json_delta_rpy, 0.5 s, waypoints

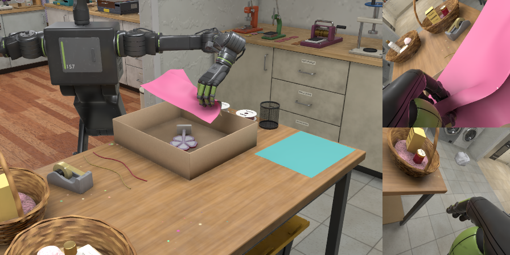R 397 -310 244, 0 0 -100, 100 0 0, 96, tips 15 -12 123, 21 106 124, 4 106 125, -13 107 122, -28 104 102. L 379 505 199, -4 -5 -100, -70 72 -1, 12, tips 17 -37 123, 21 -58 125, 4 -71 124, -12 -61 121, -28 -65 110. Camera 1760 454 699, -92 0 -40, 0 100 -1

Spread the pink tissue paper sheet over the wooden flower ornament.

{"right": {"position": {"x": 1.0, "y": 0.2, "z": -0.3}}, "left": {"position": {"x": -0.3, "y": -1.4, "z": -0.9}, "rotation": {"roll": -0.1, "pitch": 0.2, "yaw": 0.0}, "grip": 0.01, "thumb": {"thumb_x": -0.8, "thumb_y": -8.3, "thumb_z": -2.7}, "index": {"index_x": -0.4, "index_y": 6.5, "index_z": -2.2}, "middle": {"middle_x": 0.0, "middle_y": 0.1, "middle_z": 0.0}, "ring": {"ring_x": 0.0, "ring_y": -1.5, "ring_z": 0.5}, "little": {"little_x": 0.1, "little_y": 0.6, "little_z": -0.2}}}
